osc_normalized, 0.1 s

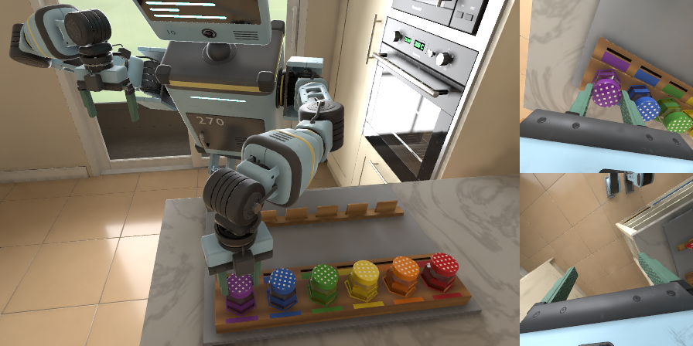R 360 -223 255, 0 0 -100, 0 100 0, 110. L 683 192 99, 0 0 -100, -52 86 0, 48. Base. Camera 1033 298 608, -80 -16 -58, -19 98 0

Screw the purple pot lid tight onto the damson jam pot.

[0.000, 0.000, 0.000, 0.000, 0.000, 0.000, -1.00, 0.000, 0.000, 0.000, 0.001, -0.002, -0.318, 0.32, 0.000, 0.000, 0.000]
